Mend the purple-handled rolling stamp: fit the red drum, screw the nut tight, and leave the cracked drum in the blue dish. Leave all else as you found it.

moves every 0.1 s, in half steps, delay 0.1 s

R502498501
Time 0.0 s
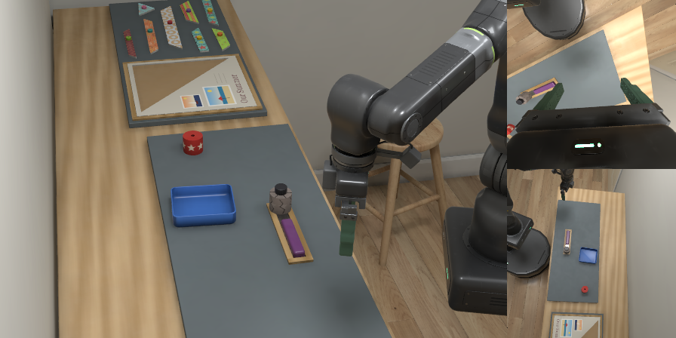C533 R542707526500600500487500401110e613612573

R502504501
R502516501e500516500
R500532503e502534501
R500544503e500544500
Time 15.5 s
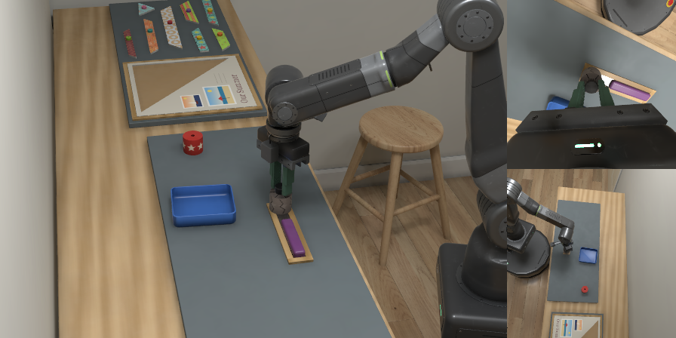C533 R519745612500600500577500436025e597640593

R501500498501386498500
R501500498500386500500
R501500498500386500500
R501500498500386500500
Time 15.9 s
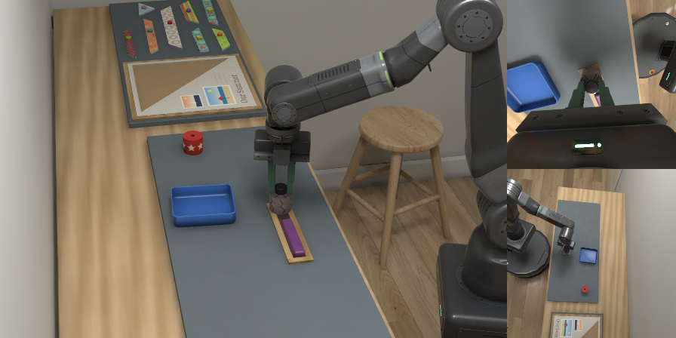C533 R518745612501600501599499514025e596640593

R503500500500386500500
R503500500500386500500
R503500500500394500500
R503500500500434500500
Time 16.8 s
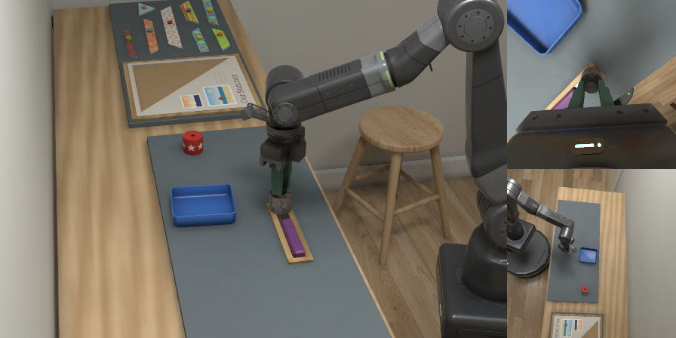C533 R518745612500600501548500588025e597640593

hold
hold
R500498500500508500500
R500498500500546500500
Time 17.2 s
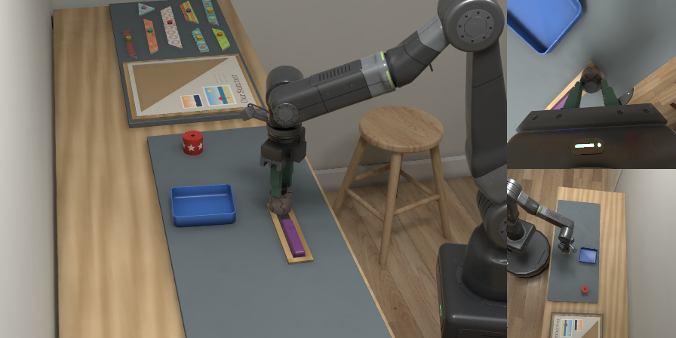C533 R519745612500600500550500587036e597640593

R500498500500588500500
R503498500500608500500
R503500500500612500500
R503500500500612500500
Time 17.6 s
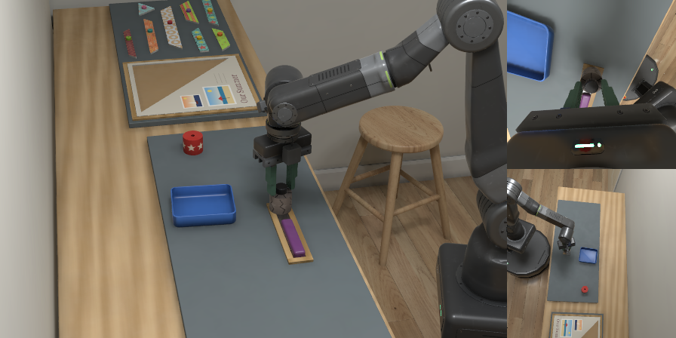C533 R519745612500600500591500542036e597640593

R500500500500612500500
R502498501502612501500
R503498500502612501500
R503498500500612500500
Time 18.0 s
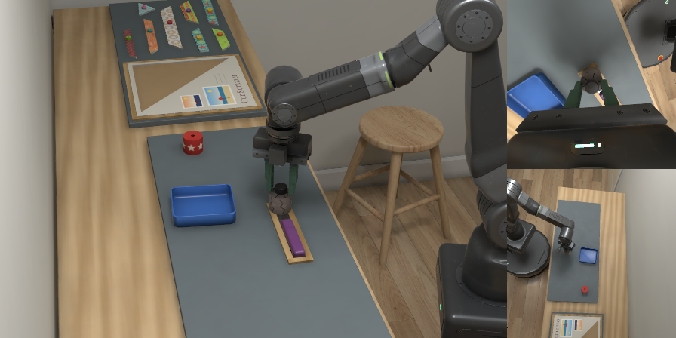C533 R519745612500600501592500462036e596640593

R500500500499612502500
R500500500500612500500
R503498500500612500500
R503498500500612500500
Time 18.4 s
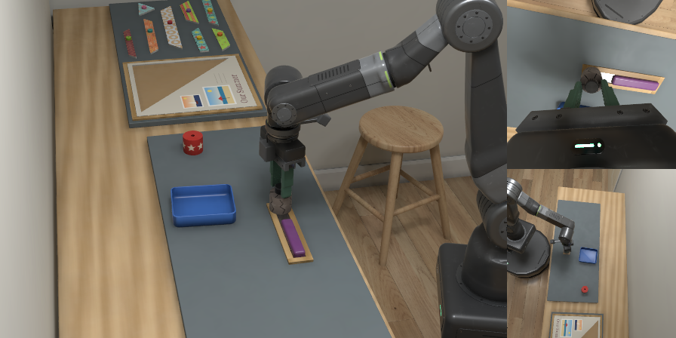C533 R518745612501600500524500403036e596640593

R503498500502614501500
R500500500502614501500
R500500500499612502500
R502498501499612502500
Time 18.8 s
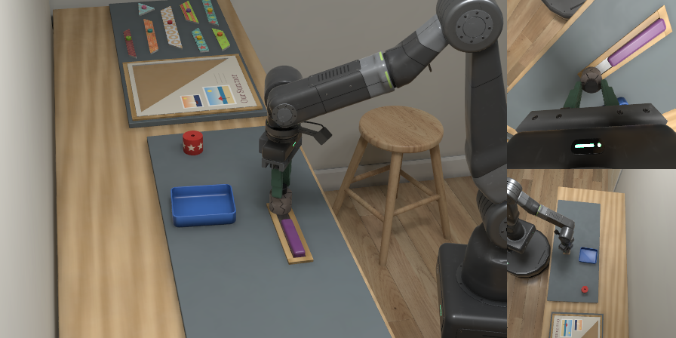C533 R518745612501600501453501412036e596640593

R503498500500612500500
R503498500500612500500
R501500498500612503500
R501498498500612503500
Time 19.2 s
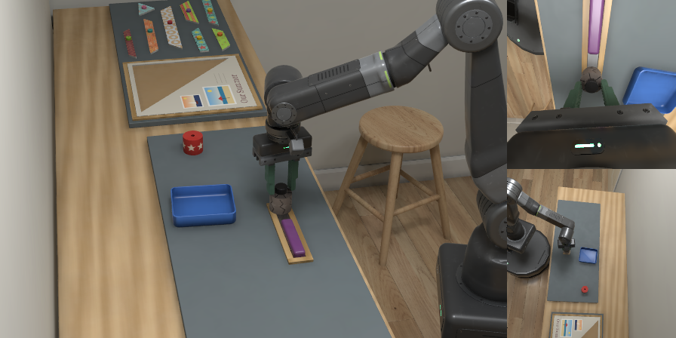C533 R518745612500600500403500474036e596640593

R503498500500612500500
R502500501500612500500
R502500501500606500500
R501498498500566500500
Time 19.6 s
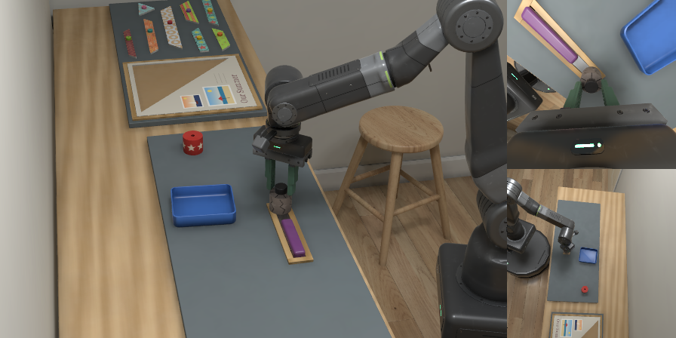C533 R519745612500600500421500561036e596640593

R501498498500524500500
hold
R502500501
hold
hold
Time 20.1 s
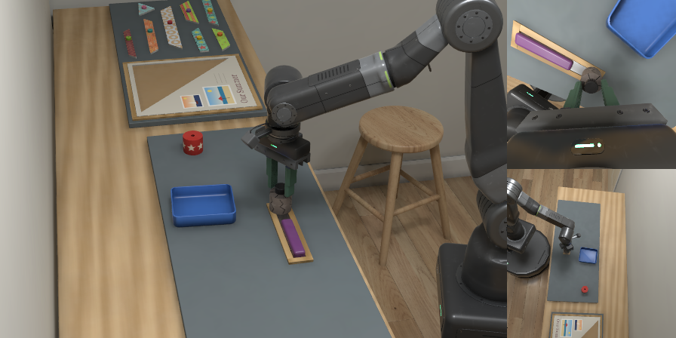C533 R518745612501600500428500569036e596640593

R503498500500500503464
hold
R503498500500500500500
hold
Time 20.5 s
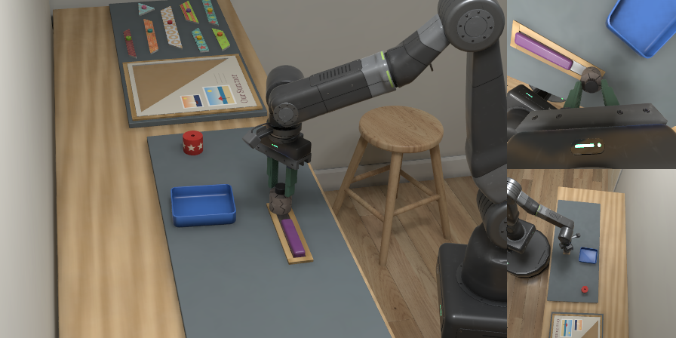C533 R519745612500600500428500569028e597640593

hold
hold
R500500500500476500500
R500500500500430500500
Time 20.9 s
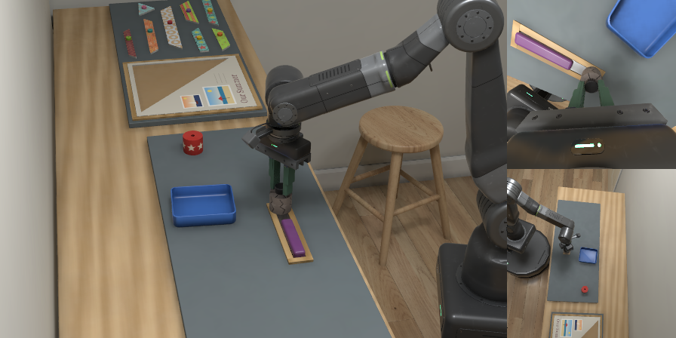C533 R519745612500600500423500564024e597640593

R500500500500398500500
R503500500500388500500
R503500500500388500500
R503500500498386499500
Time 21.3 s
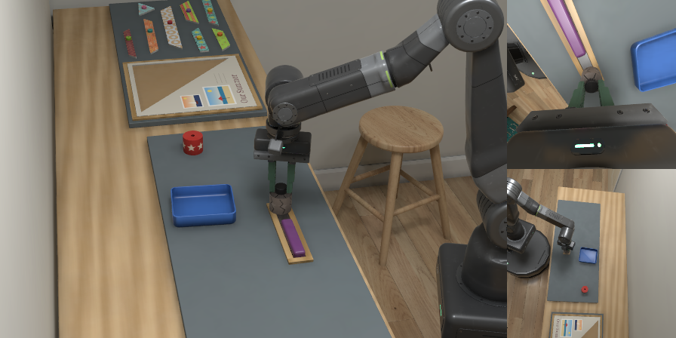C533 R518745612500600500400500491024e597640593

R501500498500386497500
R503500500501386498500
R503500500500386500500
R503500500500386500500
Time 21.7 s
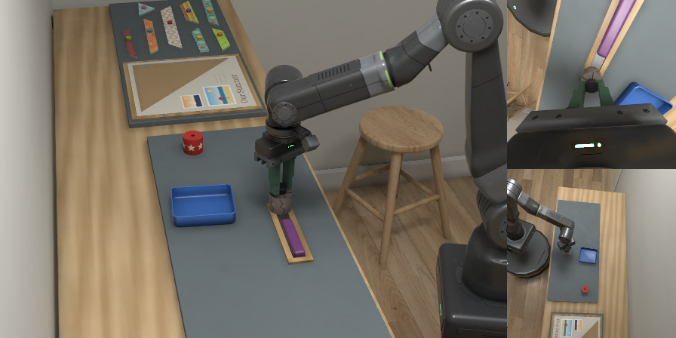C533 R518745612500600500432500427024e596640593

R503500500501386498500
R503500500501386498500
R502500501501388498500
R502500501501388498500
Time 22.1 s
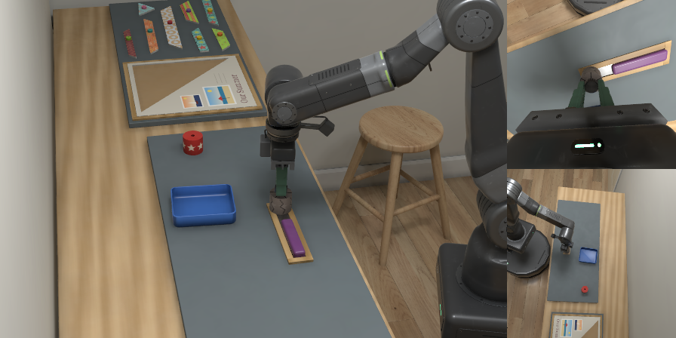C533 R518745612500600500509500400024e597640593

R502500501501386498500
R502500501500386500500
R502500501500386500500
R502500501502386501500
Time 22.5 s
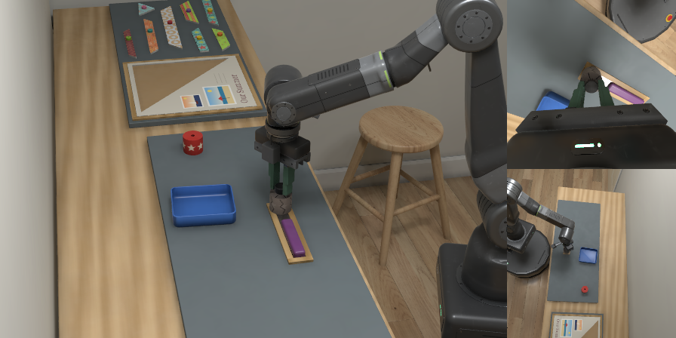C533 R519745612501600500586499448024e596640593

R502500501502386501500
R502500501500386500500
R502500501501386498500
R502500501500388500500
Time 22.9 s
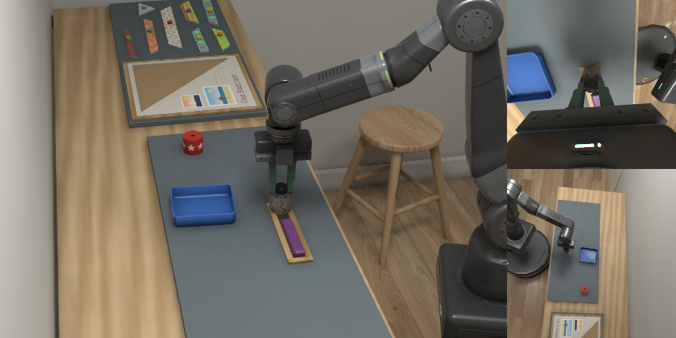C533 R519745612501600500598499519024e596640593

R502500501500388500500
R502500501500386500500
R500500500500410500500
R500500500500456500500
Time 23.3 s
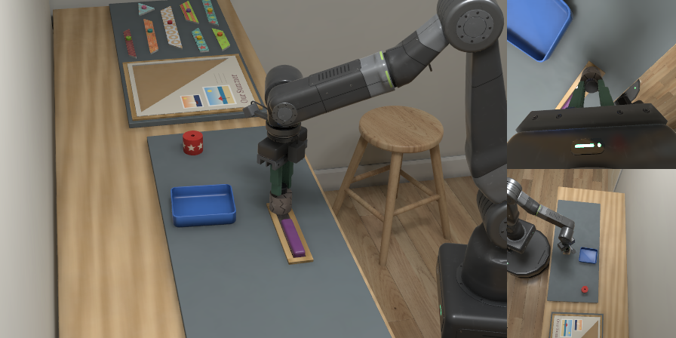C533 R519745612501600500553499585024e596640593

hold
hold
R502500501502500501511
hold
hold
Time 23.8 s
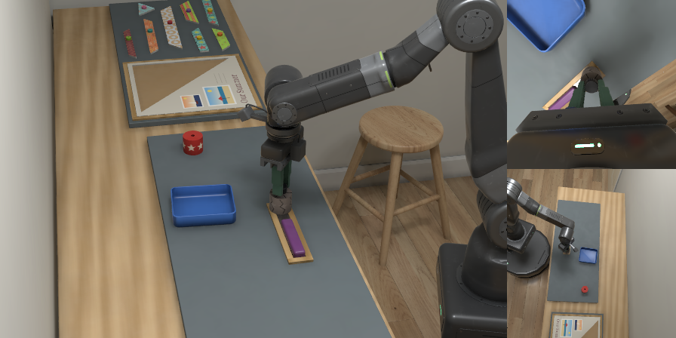C533 R519745612501600501544499590024e596640593

R500500500500500500500
hold
hold
R503498500500508500500
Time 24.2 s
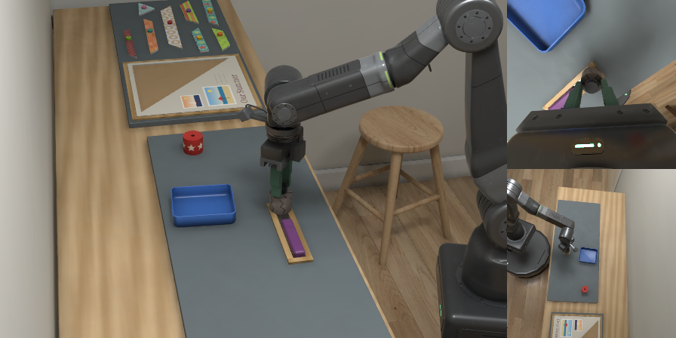C533 R518745612501600501544499590035e596640593

R503498500500546500500
R502498501502588501500
R502498501502608501500
R503498500499612502500
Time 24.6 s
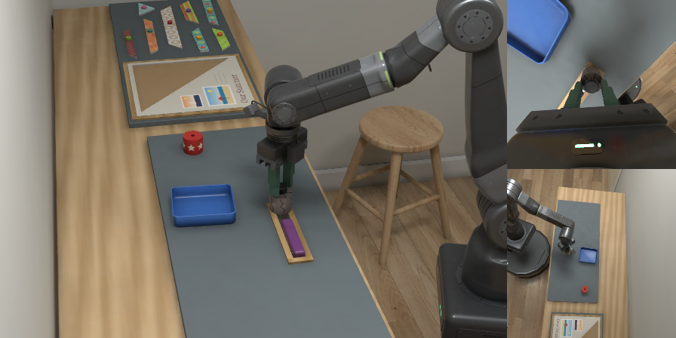C533 R518745612501600501570499571035e596640593

R503500500499612502500
R502500501500612500500
R500500500500612500500
R501498498502612501500
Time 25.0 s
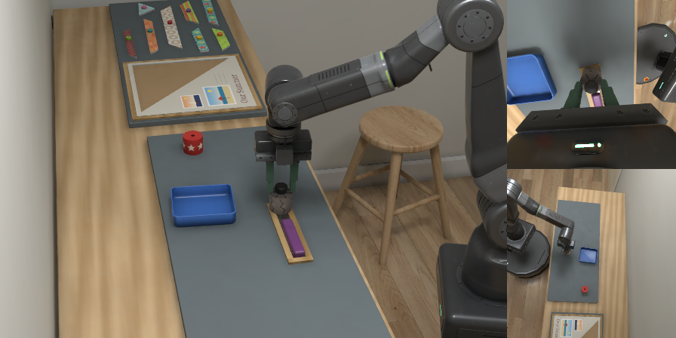C533 R518745612501600500599499486035e596640593

R503498500500612500500
R503498500500612500500
R502500501500614500500
R501500498500612500500
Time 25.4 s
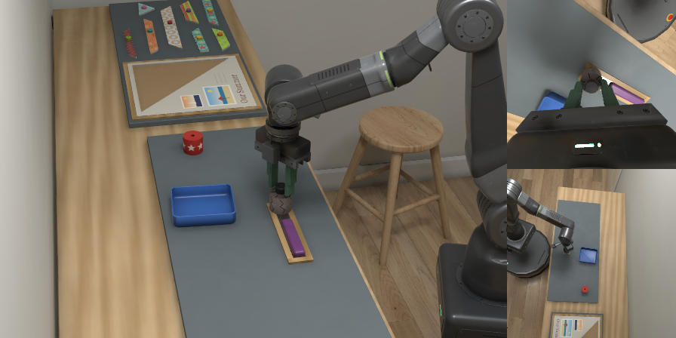C533 R519745612501600500557500418035e596640593

R501498498500612500500
R503498500500612500500
R503498500502612501500
R502500501502612501500
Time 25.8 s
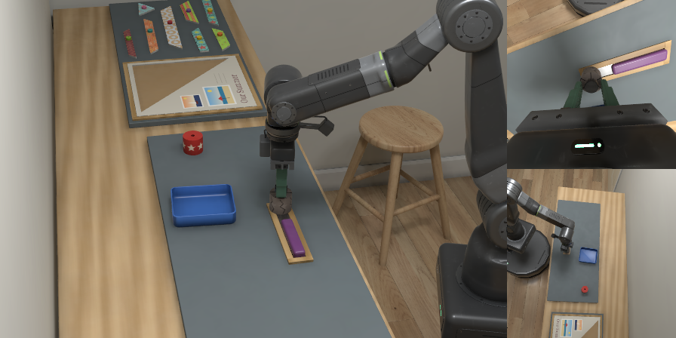C533 R519745612501600500488500401035e596640593

R500500500500612500500
R500500500499614502500
R503498500500614503500
R503498500502612501500
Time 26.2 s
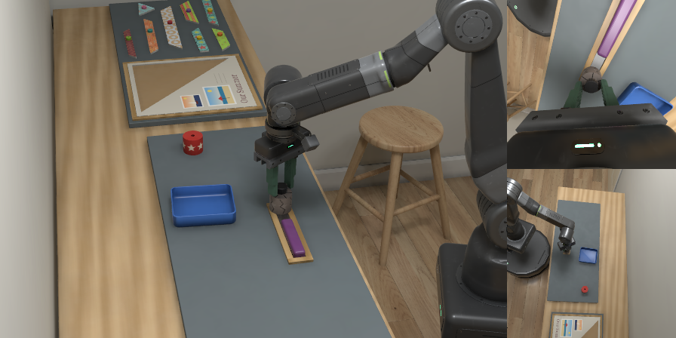C533 R518745612501600500418500442035e596640593

R503498500500612500500
R500500500499612502500
R502498501499612502500
R503498500500604500500
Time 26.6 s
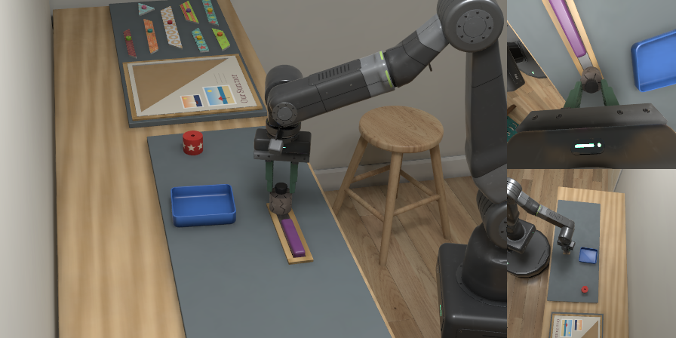C533 R518745612500600500402500521035e597640593

R501498498500566500500
R501500498500524500500
R502500501500504500500
hold
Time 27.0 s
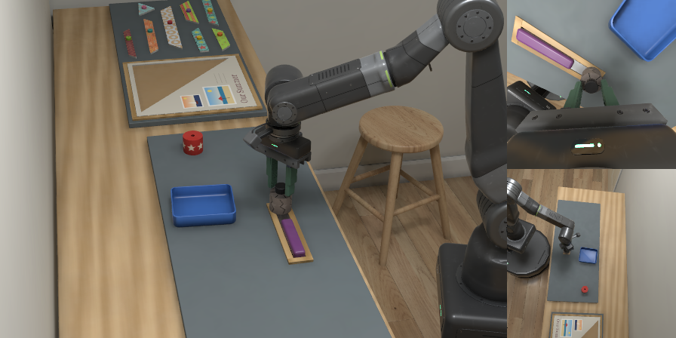C533 R518745612500600500424500565035e597640593

R503498500502500501465
R501498498
hold
hold
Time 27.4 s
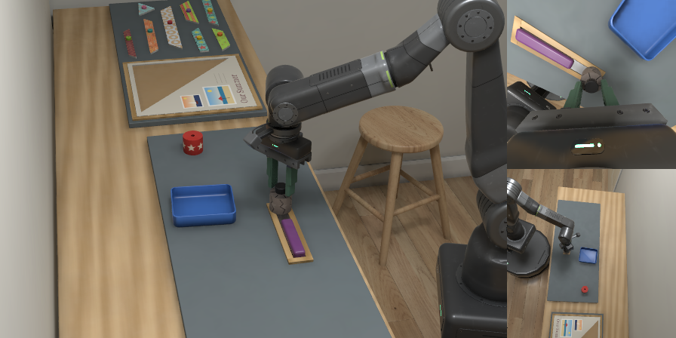C533 R519745612500600501425500566027e597640593

R502500501500492500500
R502500501500454500500
R502500501500412500500
R502500501500390500500
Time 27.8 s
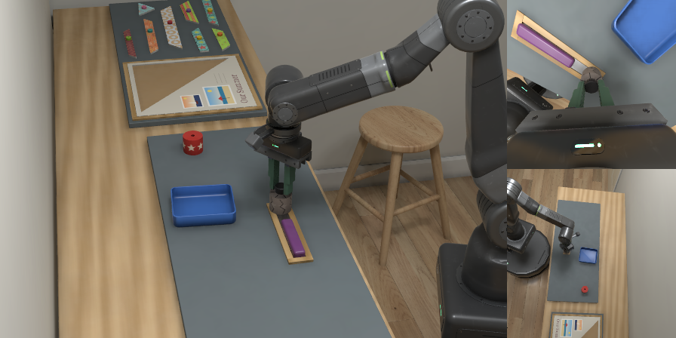C533 R519745612500600501416500555025e597640593

R502500501498386499500
R502500501498386499500
R502500501500386500500
R503500500500388500500
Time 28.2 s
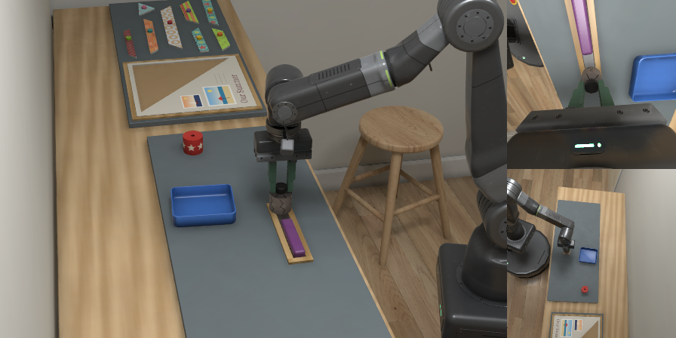C533 R518745612500600500406500466025e597640593

R503500500501388498500
R503500500501386498500
R502500501501386498500
R502500501500386500500
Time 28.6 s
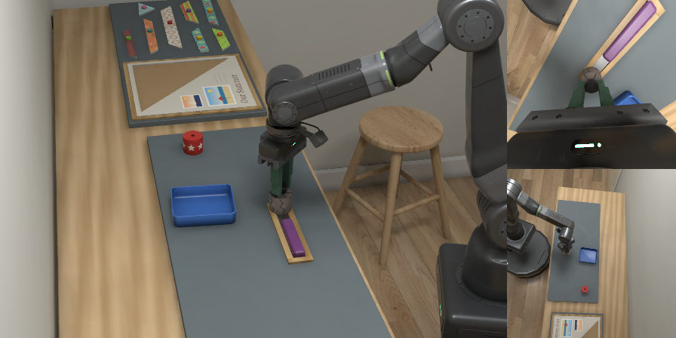C533 R519745612500600500462500407025e597640593

R502500501501386498500
R502500501501386498500
R502500501501386498500
R503500500500386500500
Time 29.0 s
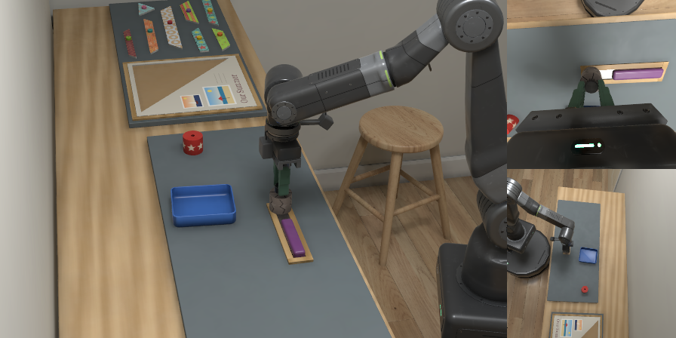C533 R519745612501600500534499406025e596640593

R503500500500386500500
R502500501500386500500
R502500501500388500500
R502500501500388500500
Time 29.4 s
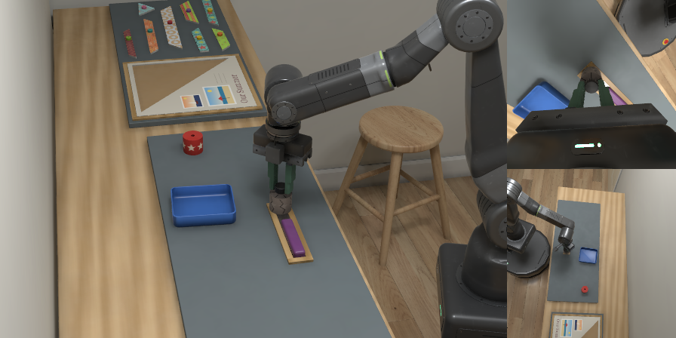C533 R519745612501600500596499472025e596640593

R503500500502386501500
R503500500500386500500
R503500500500386500500
R500500500500386500500
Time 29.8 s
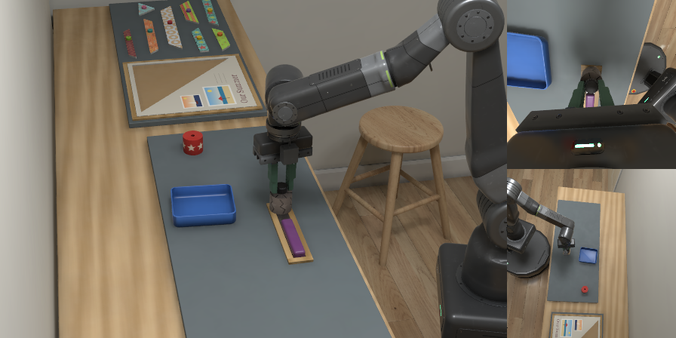C533 R519745612501600500585499552025e597640593

R500500500500394500500
R500500500500434500500
R502500501500474500500
hold
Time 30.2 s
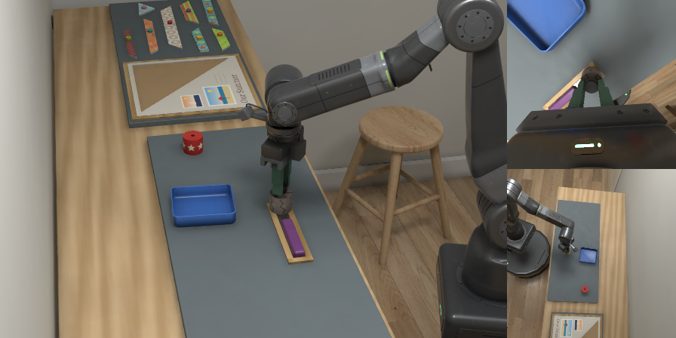C533 R519745612500600501540499592025e597640593

hold
R502500501500502500511
hold
hold
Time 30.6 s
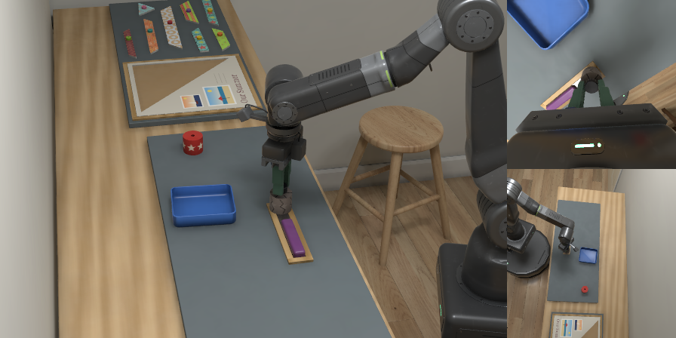C533 R519745612500600500540500592025e597640593

hold
hold
R501498498
R501498498500506500500
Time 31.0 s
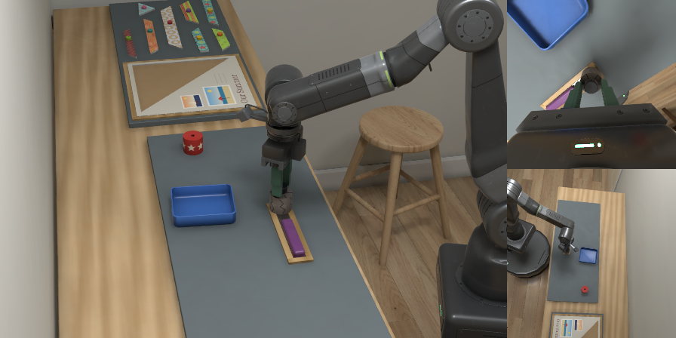C533 R519745612500600500540499592036e597640593

R501498498500546500500
R503500500502588501500
R503500500502608501500
R502498501500612500500
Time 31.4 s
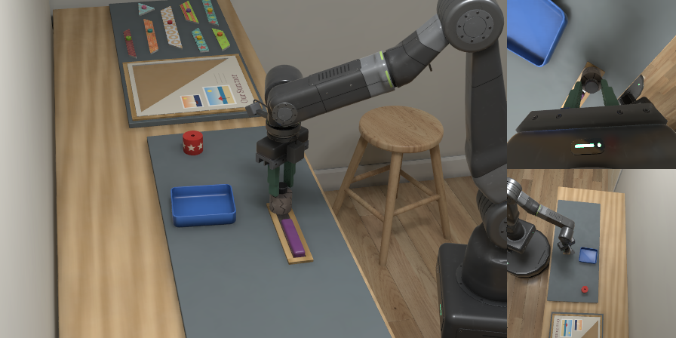C533 R519745612500600501574499567036e597640593

R502498501500612500500
R502498501500612500500
R501498498502612501500
R501500498502612501500
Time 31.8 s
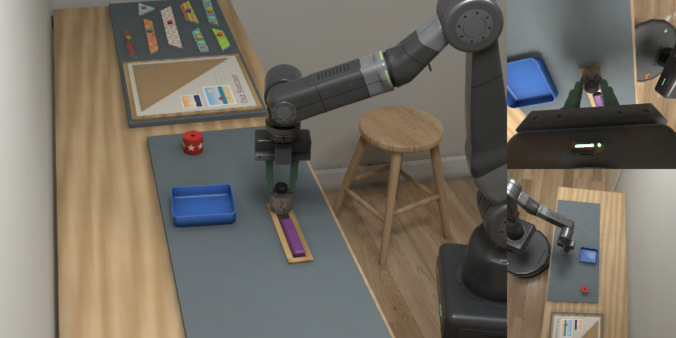C533 R519745612501600501598499481036e596640593

R501500498500612500500
R502498501499612502500
R502498501500612500500
R503498500500614500500
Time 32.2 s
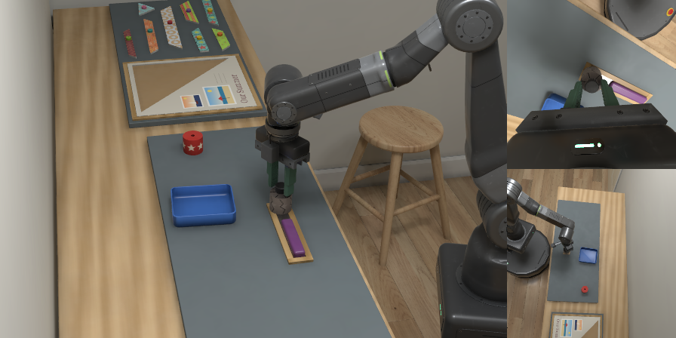C533 R519745612501600500552500415036e596640593

R501500498500614500500
R503500500502612501500
R503500500500612500500
R501498498499612502500
